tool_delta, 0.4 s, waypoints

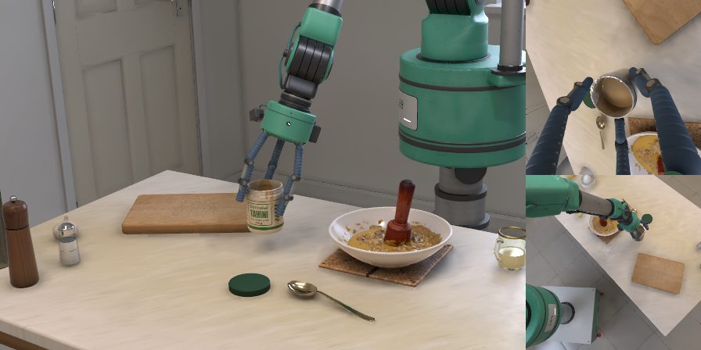R -30 615 1660, -36 91 -19, 1 21 98, 81. Camera 726, -1 32 95, 100 4 0

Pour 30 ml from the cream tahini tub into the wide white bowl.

R469473427500497472491
